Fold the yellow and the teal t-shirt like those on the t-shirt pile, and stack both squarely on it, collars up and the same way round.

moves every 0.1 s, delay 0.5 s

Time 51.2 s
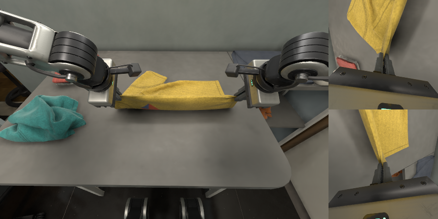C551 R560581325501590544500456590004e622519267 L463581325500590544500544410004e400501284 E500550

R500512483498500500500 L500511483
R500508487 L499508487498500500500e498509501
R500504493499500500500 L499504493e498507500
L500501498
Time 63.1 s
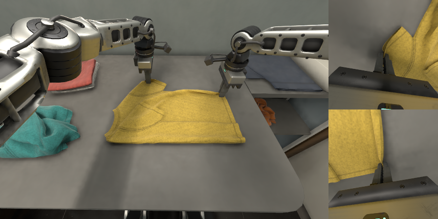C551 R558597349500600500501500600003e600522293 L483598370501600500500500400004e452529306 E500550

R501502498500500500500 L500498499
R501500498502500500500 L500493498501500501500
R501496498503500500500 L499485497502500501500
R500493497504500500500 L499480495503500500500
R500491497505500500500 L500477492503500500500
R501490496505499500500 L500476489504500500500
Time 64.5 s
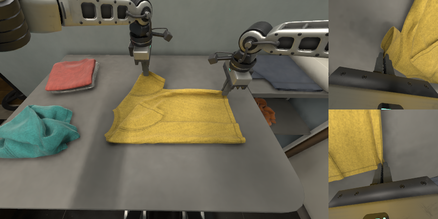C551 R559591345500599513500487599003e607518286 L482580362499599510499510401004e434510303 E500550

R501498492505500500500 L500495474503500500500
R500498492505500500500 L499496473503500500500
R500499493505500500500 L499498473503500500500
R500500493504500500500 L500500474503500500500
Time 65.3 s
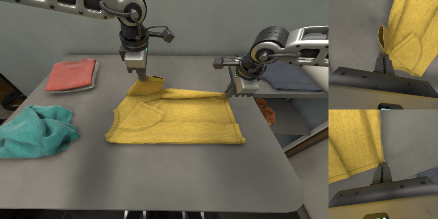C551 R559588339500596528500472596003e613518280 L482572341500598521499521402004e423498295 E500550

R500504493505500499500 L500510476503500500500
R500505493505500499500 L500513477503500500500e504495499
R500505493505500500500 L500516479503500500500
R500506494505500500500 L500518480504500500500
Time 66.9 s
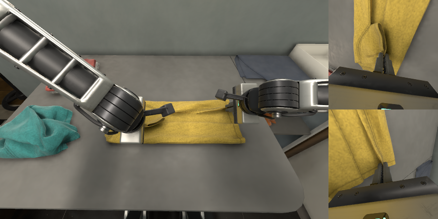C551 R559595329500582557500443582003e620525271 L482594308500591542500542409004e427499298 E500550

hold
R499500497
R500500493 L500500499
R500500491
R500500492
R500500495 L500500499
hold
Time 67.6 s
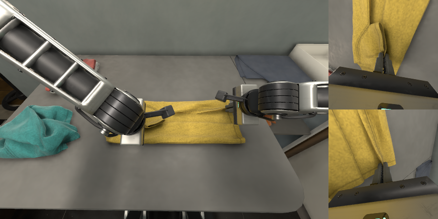C551 R559595329500582557500443582003e620525271 L482594308500590543499543410004e427499298 E500550

hold
hold
R500499500500500500519 L500500500500500500518
L500499499
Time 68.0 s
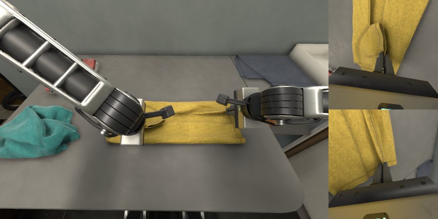C551 R559595325500582557500443582003e621525269 L482594307500590543500543410004e427499298 E500550

R500499499
L500499499e503496499
R500499499 L500499499
R500499499 L500498499
L500499500
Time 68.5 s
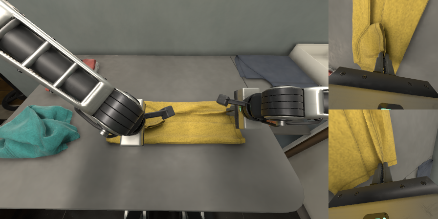C551 R559595325500582557500443582017e622525269 L482594307500590543499543410009e427499298 E500550

hold
hold
hold
R500496495499500500500 L500496494
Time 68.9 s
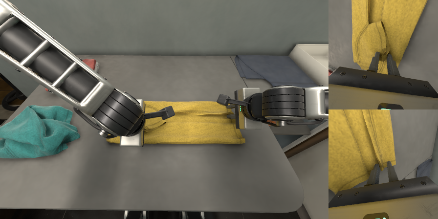C551 R559594325500582557500443582022e622525269 L482593306500590543500543410022e428498297 E500550

R500492489498500500500 L500492487
R500485484496500501500 L500486484499500500500
R500481482494500500503 L500481485497500500503
R501480484491497499500 L499479493495502501500
R502481488488494498503 L498479500492504501504
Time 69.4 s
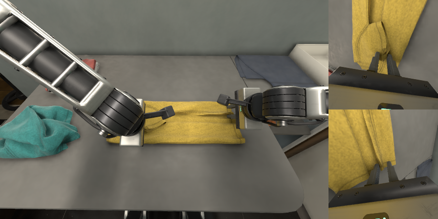C551 R559594324500583556500444583022e622525268 L482593306500590543500543410022e428498297 E500550

R504481491487493498500 L496478506490506501500
R505481491487492498504 L494478510489507501503
R507481491487492498500 L493477514489507501500
R509481492487492498503 L491476517490506502503
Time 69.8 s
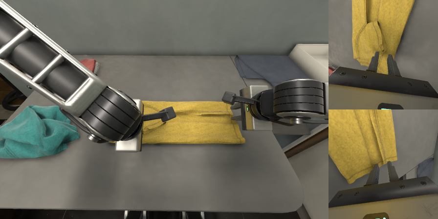C551 R559587317500586550499450586025e624522264 L482586300500592540499540408025e425492293 E500550

R510482494488492498500 L489476520491506502500
R510482495489492498500e498489499 L489476522491506501500
R510483496489493498500e498490501 L489477524491506501500e494502496
R510483497490494498504 L489479525492505502504
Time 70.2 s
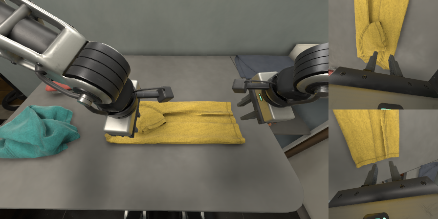C551 R560580314498594535489465593032e625519261 L480578302501596528491528404032e417490288 E500550

R509486498491495499500 L490481524494504502500
R508488498493496499500 L491484521495504501500
R507491499495496499500 L493487517496503501500
R505493500496497499500 L495490513497502501500
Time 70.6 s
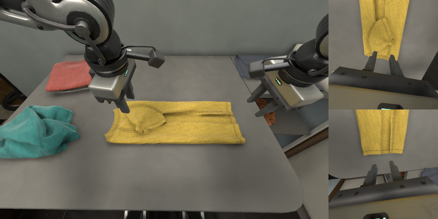C551 R565570310498599515475485596035e625514260 L475565312502599512481512402035e409491284 E500550

R502496500 L497495507
hold
L500500500
hold
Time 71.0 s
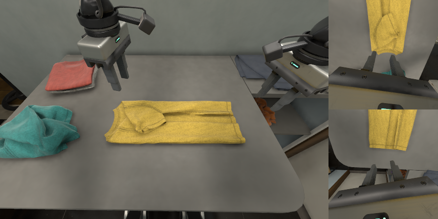C551 R569564309499600503468497595039e624513261 L471557322500600502475502403039e409492285 E500550

B500500499
B500500489
B500500472
R502501500 L501500500 B500500456
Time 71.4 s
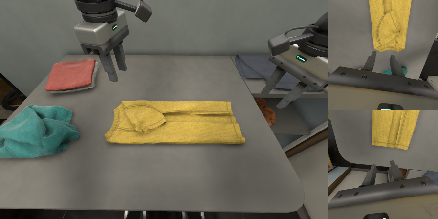C551 R570563309500600500466500594039e623512261 L470555325500600500474500403039e410492286 E500550

B500500447
R501500499 L501500500 B500500448
B500500457
B500500474
R499500501
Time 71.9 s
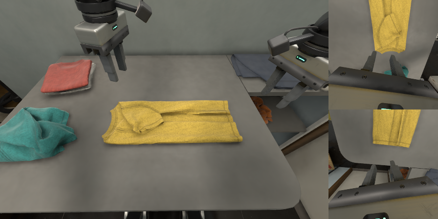C551 R570563309500600500466500594039e624512259 L470555325500600500474500403039e411492287 E500550

R498500501 L498500500
hold
hold
hold
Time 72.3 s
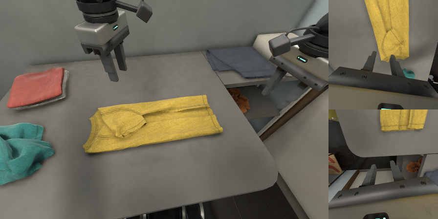C551 R570563309500600500466500594039e624512260 L470555325500600500474500403039e410492286 E500550

R499500500501497500500 L504500503500496500500
R499501500501494500500 L508500507501492500500
R499502500502492500500 L511501509501489500500
R497503499502490499500 L514501511501487499500
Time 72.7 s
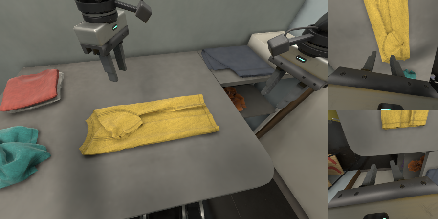C551 R570563309500600500466500594039e624512261 L470555325500600500474500403039e410492286 E500550

R496503499502488499500 L517501513502484499500
R496503500503486499500 L519502514502482499500
R496503500503486499500 L519502513502482499500
R495504499503486500500 L519502512502482499500
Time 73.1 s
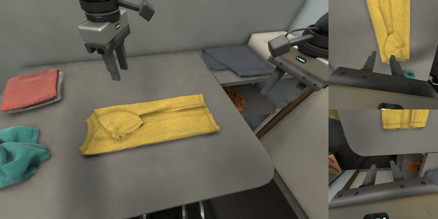C551 R569563309500600502461498592039e624513261 L472555327500600501482501402039e413491287 E500550

R494504499503486500500 L519503511502482499500
R495504499503486499500 L520504511502482500500
R494505499503486499500 L519504510502482500500e524497504
R494505499503487499500 L520503509502482499500e523497503
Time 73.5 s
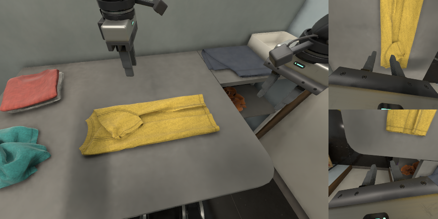C551 R568565309500600506444496583039e624513261 L480556332500600503507503400039e421491291 E500550

R494505499503487500500 L520503508502482499500
R494505500503486500500 L520504508502481499500
R494506499503486499500 L520505507502481499500
R493506499503486499500e499498501 L521505505502482499500
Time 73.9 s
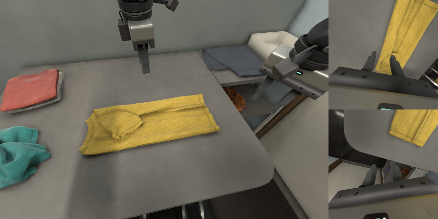C551 R565566309500599510427493568039e624514261 L488557337499600506534506406039e431490294 E500550

R492506500502487499500 L521505504502482499500
R492505500503488499500 L521506504501482499500
R492506500503488498500 L523507503501482498500
R490506500502488498500 L525509501501482498500
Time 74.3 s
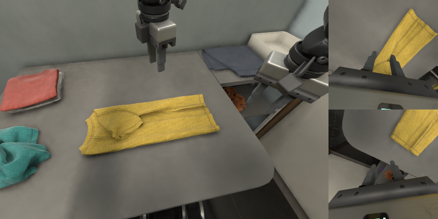C551 R563569308498599515415491551039e624515261 L497559341499600509559508420039e441490295 E500550

R489507500502489498500 L525511500500482498500
R488508501502489498500 L526512500500482498500
R488508501502489498500 L527512499501482498500
R488508501503488498500 L526514498501482498500e522516501
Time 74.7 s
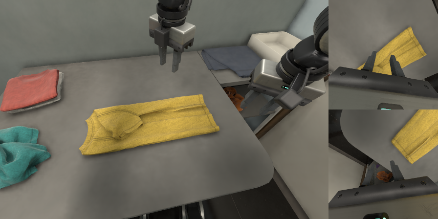C551 R559571308497598518406491533039e623515263 L506562343498599510579508439039e452492296 E500550

R488508502503488498500 L525515497501482498500e518522504
R488509502502489498500 L523516497500482498500e518522503
R488509502502489498500 L521516498500482498500e517521501
R489509502503489498500 L519516498501482498500e516519500
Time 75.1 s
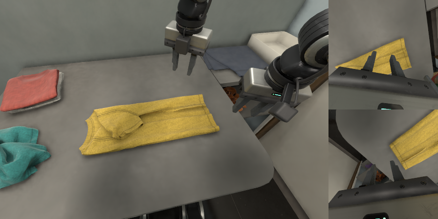C551 R554575308497598521402493516039e621514267 L518566343498600510593506464039e463497297 E500550

R491510502503489498500 L515516498501481498500e513516499
R492511502502489498500 L512517499501483498500e510517500
R492515503501492499500 L510522499501489498500e508519502
R492520504 L508527499500494499500
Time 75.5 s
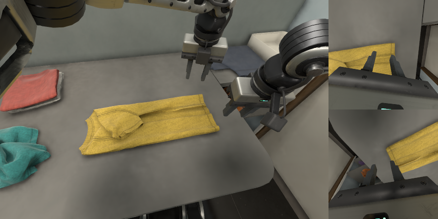C551 R550578309496597523400496500039e619514271 L527572342498600510599504487039e469504298 E500550

R495519503501499500500 L505526500
R497516502 L502520500e502518502
R498509501 L501511500
hold
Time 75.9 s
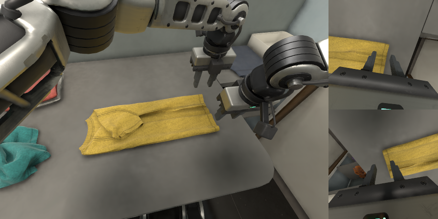C551 R546582310495596526401499483039e616515275 L534579341498599510599501515039e475512298 E500550

hold
hold
R500503500 L499503500
R499506500 L498507500
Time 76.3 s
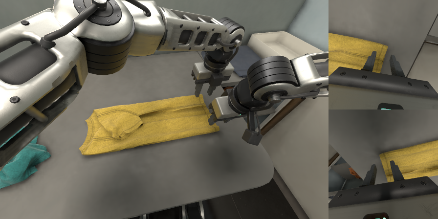C551 R543591311494596527402500480039e613518280 L537591341498600510598500520039e478522298 E500550

R498508500e497499504 L498509500
R499507500 L498508500
R499504501 L499506500
R499503500 L499504500
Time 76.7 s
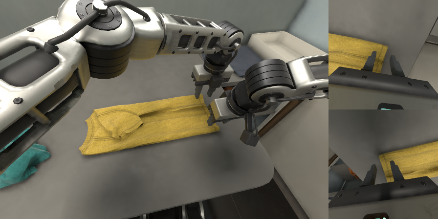C551 R543591311494596527402500480039e613518280 L537591341498599510598500520039e478522298 E500550

R499503500 L499503500
L499503500
R500501500
hold
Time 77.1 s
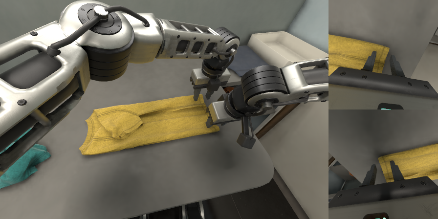C551 R542594311494596527402500480039e612519281 L536595341498599510598500520039e477523299 E500550

hold
hold
R500502500 L500501500
R500503501 L500502500
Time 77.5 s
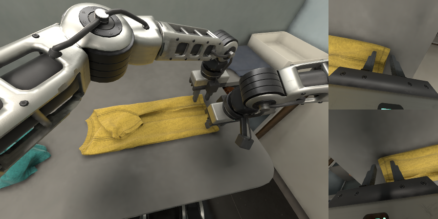C551 R542595311494596527402500480039e612519282 L536596341498599510598500520039e477524299 E500550

R500503501 L500502500
R500503500500500500497 L500502500500500500497
R499503500
R499503501500500499496 L499501500500500500496
R499504501 L499502500
R499503500499500500496 L498502500500500500496
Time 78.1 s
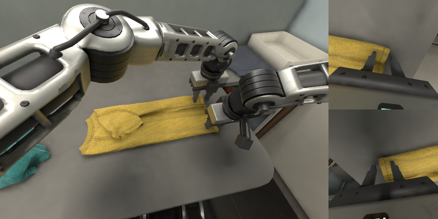C551 R542596312494596527402500480039e612520282 L536596341498599510598500520039e477524299 E500550

R499503500 L498503500
R499503500500501499496 L498503500500500500496
R498503500
R499503500500500500496 L499503500500500500496
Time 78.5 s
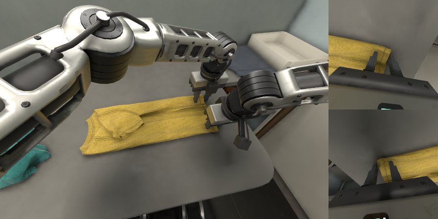C551 R542597312494596527402500480032e611520283 L536597341498599510598500520032e477524299 E500550

R499503500 L498503500
R499504500499500500496 L498503500500500500496
L498504500
R499503500500500499496 L498504500500500500496
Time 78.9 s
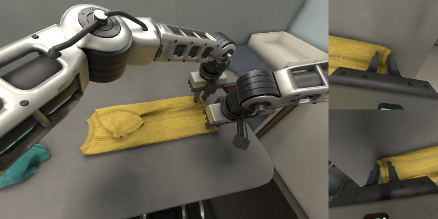C551 R541597312495596527402500480024e610520284 L535597341498599510598500520024e476524300 E500550

hold
R499504500500500499497 L498503500499500500497
R498503500 L497504500
R498503499499500500497 L498504500500500500497
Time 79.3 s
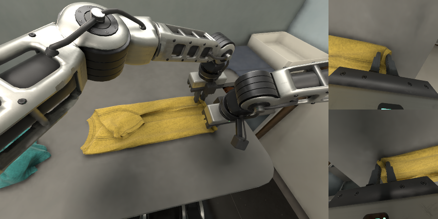C551 R540597312494596527402499480016e610520284 L534597341498599511598500520016e476524300 E500550

L498503499
R499504500 L498504499
R498504500 L497504500
L497503500
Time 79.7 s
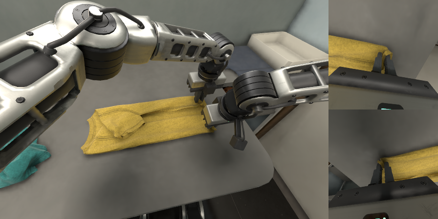C551 R540597312495596528402500480009e609520285 L534597341498599510598500520009e475523300 E500550

R499503499
hold
hold
R499498500 L499497500
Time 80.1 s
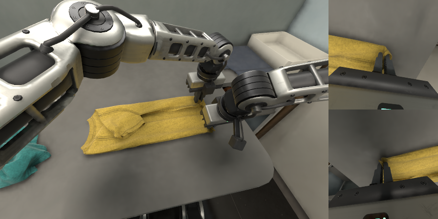C551 R539597312495596527402500480005e609520285 L533597341498599511598500520007e474523300 E500550

R499491499 L498490500
R497482499 L497482500500501499500
R496476499 L496476499500501498490
R493473498 L494472499
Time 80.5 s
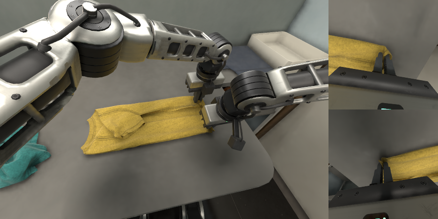C551 R539596311495596527402500480005e609520285 L533597341498599510598500520007e473523301 E500550

R491471498 L492470499500500499500
R489470498 L489470498500500498500
R487471497 L486471497500500498500
R483473497e486481506 L483473497500500498500
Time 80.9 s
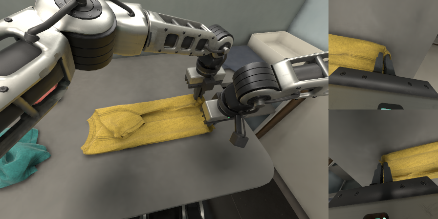C551 R538591311495596527402500480005e609518285 L532591340499599511598499519005e471520301 E500550

R481475497e484480507 L481475496
R479477496 L479476496500500499500
R478478496 L478477496500500498500
R476480496 L476480495500500498500
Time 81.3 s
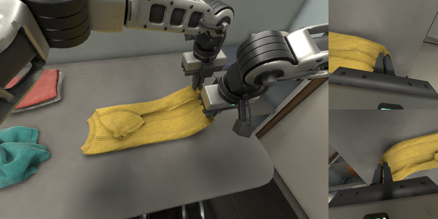C551 R533577310495596527402500480005e606510285 L527577339502599511598496519005e462509301 E500550

R474481495 L474482495500500498500
R473483494 L474483495
R473485494 L473484495500500499500
R472487495 L471487495500500499500
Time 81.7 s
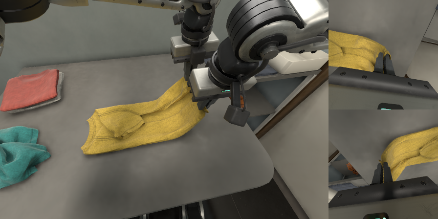C551 R524566308495596527402500480005e598502289 L518566338505599511598493519005e450501301 E500550

R470490495e470488506 L470490495500500498500
R469494494e469489506 L470495494500500498500
R469498494e468493506 L469498494
R469500494 L468500494501500499500
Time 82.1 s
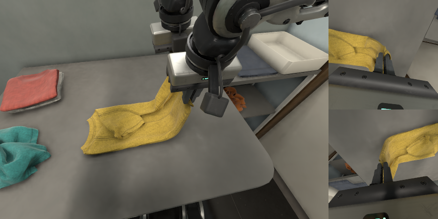C551 R512558305495596527402500480005e586496293 L506558335507599512598491519005e437496298 E500550

R469501494 L468501494500500498500
R468501494 L469501494500500498500
R468502494 L469501494e471502485
R469502494 L469502494500500499500e472502483
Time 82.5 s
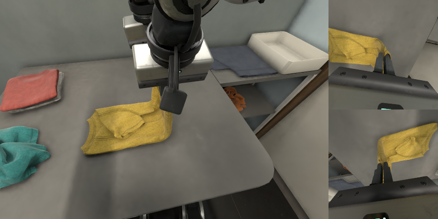C551 R499555303495596527402500480005e572492296 L493555333510599512597488519005e423495294 E500550

R469503494 L469503494500500498500
R470507494 L470507494500500498500
R471510494 L471511494500500498500
R473514495 L473515495
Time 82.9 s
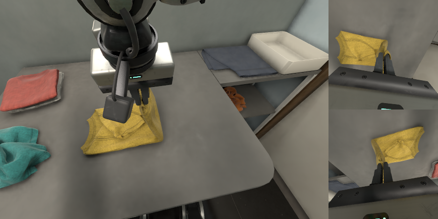C551 R485556300495596527402500480005e558491297 L479556330512598513597486519005e409496288 E500550

R474518495 L474517495501500499500
R475520495 L475519495501500498500
R476521495 L476521495500500498500
R479523496 L478524496500500498500
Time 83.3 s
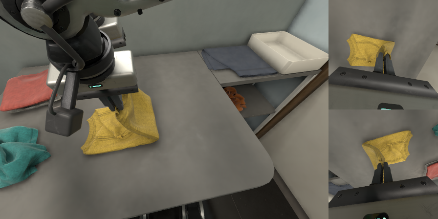C551 R473558298495596527402500480005e547492297 L467558327515598513597483519005e400499282 E500550

R481524497 L481525497
R484524497 L484524497500500499500
R488522497 L488522498501500498500e492509491
R492518498 L491519498
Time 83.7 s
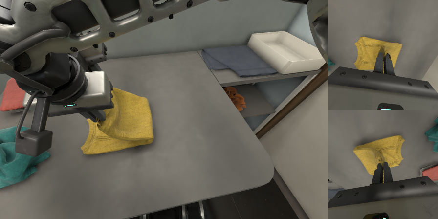C551 R460567295495596527402500480005e532498296 L454567325518597514596480519005e388507273 E500550

R494514499e495516503 L494514499
R497508500e499515504 L497507499
L499502500
L500500500500500499500
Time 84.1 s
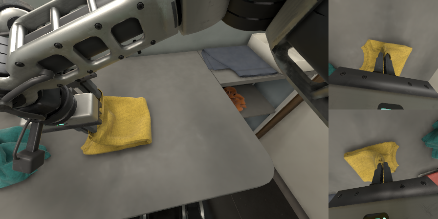C551 R453578294495596527402500480005e523504294 L447578323520597514596477519005e383513268 E500550

hold
hold
hold
hold
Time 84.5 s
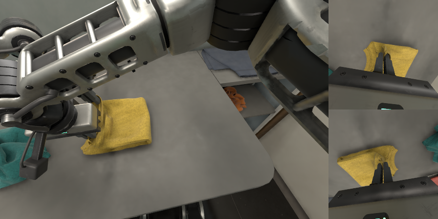C551 R452581293495596527402500480005e522508295 L445581323520597515596477518005e382515267 E500550

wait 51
R498502499500500501500e500505502 L499502500500500499500
R497505499e499511503 L497504499500499498500
R495508499499500502500e500516504 L495507499501499496500
R493510498499500503500e501520505 L494510499501500495500
R494511498500501504500e500518504 L494511499501500495500
R495512498500500503500e501515503 L495511499501499495500
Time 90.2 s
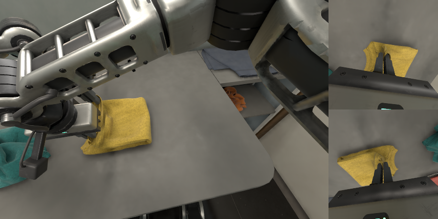C551 R452581294494596527402500480005e522509295 L445581323521597515595476518005e381515267 E500550

R495512499499500503500e500514502 L496512499501499495500
R495511499499500503500e501513502 L496512499501500496500
R497509500500500502500 L497509499501500497500
R499507500500500501500 L498506500500500498500
